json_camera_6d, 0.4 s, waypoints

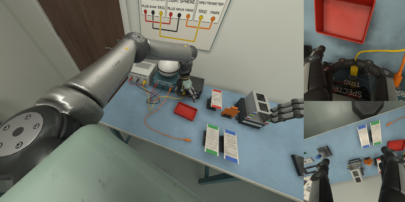R 459 73 332, 0 63 78, -84 -43 34, 126, tips 0 -75 145, 23 74 147, 0 74 147, -23 74 147. L 215 -31 770, 14 73 67, -91 -18 38, 0, tips 0 11 129, 23 -78 145, 0 -5 131, -23 -78 145. Base. Head 33 51. Camera 1476, 0 -62 -78
{"right": {"position": [0.459, 0.073, 0.332], "rotation": [-0.546, 0.654, -0.524, -0.838, -0.425, 0.343], "gripper": 0.126, "thumb": [0.000, -0.075, 0.145], "index": [0.023, 0.074, 0.147], "middle": [0.000, 0.074, 0.147], "ring": [-0.023, 0.074, 0.147]}, "left": {"position": [0.215, -0.031, 0.770], "rotation": [-0.393, 0.664, -0.635, -0.909, -0.177, 0.377], "gripper": 0.000, "thumb": [0.000, 0.011, 0.129], "index": [0.023, -0.078, 0.145], "middle": [0.000, -0.005, 0.131], "ring": [-0.023, -0.078, 0.145]}, "base": [0.000, 0.000, 0.000], "head": [0.577, 0.893]}

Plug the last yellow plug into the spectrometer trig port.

{"right": {"position": [0.459, 0.073, 0.332], "rotation": [-0.546, 0.654, -0.524, -0.838, -0.425, 0.343], "gripper": 0.126, "thumb": [0.000, -0.075, 0.145], "index": [0.023, 0.074, 0.147], "middle": [0.000, 0.074, 0.147], "ring": [-0.023, 0.074, 0.147]}, "left": {"position": [0.217, -0.033, 0.773], "rotation": [-0.393, 0.666, -0.634, -0.909, -0.177, 0.378], "gripper": 0.000, "thumb": [0.000, 0.004, 0.125], "index": [0.023, -0.078, 0.145], "middle": [0.000, 0.007, 0.123], "ring": [-0.023, -0.079, 0.145]}, "base": [0.000, 0.000, 0.000], "head": [0.577, 0.893]}
